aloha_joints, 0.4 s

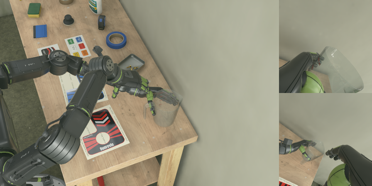R joints 140 18 -120 82 -73 67 -123, 548 -68 339, 0 0 -100, 100 0 0, 96, tips 15 -12 123, 21 106 124, 4 106 125, -13 107 122, -28 104 102. L joints 79 12 -100 46 42 10 127, 729 -47 110, 17 -96 -24, -98 -17 -2, 96, tips 15 13 122, 21 -112 121, 4 -110 125, -12 -107 122, -28 -102 103. Torso joints 416. Camera 236 -821 1399, 26 55 -80, 92 -38 4
[1.370, 0.217, -1.748, 0.807, 0.738, 0.168, 2.219, 1.00, 0.015, 0.013, 0.122, 0.021, -0.112, 0.121, 0.004, -0.110, 0.125, -0.012, -0.107, 0.122, -0.028, -0.102, 0.103, 2.452, 0.313, -2.096, 1.434, -1.267, 1.170, -2.142, 1.00, 0.015, -0.012, 0.123, 0.021, 0.106, 0.124, 0.004, 0.106, 0.125, -0.013, 0.107, 0.122, -0.028, 0.104, 0.102, 0.416]

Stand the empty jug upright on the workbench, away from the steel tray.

[1.303, 0.176, -1.687, 0.729, 0.637, 0.204, 2.266, 0.97, 0.010, -0.005, 0.124, 0.021, -0.091, 0.127, 0.005, -0.093, 0.127, -0.011, -0.096, 0.124, -0.028, -0.103, 0.103, 2.453, 0.313, -2.094, 1.432, -1.265, 1.172, -2.144, 1.00, 0.015, -0.012, 0.123, 0.021, 0.106, 0.124, 0.004, 0.106, 0.125, -0.013, 0.107, 0.122, -0.028, 0.104, 0.102, 0.415]
